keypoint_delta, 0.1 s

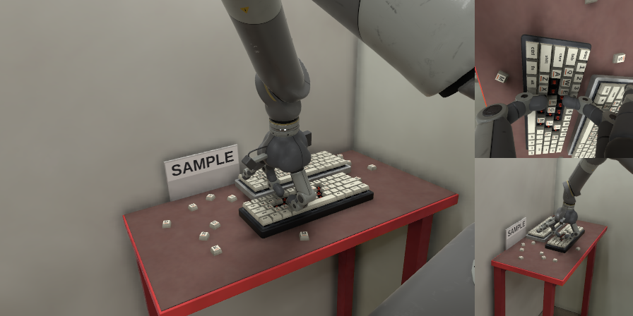R 80 406 722, 2 99 16, -49 -13 86, 24, tips 0 -23 154, 30 125 157, 0 25 160, -30 124 157. Camera 443, -3 38 92, 100 8 0

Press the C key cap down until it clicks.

R499501502500501500494498509t500494506i500500500m500500500r500500500
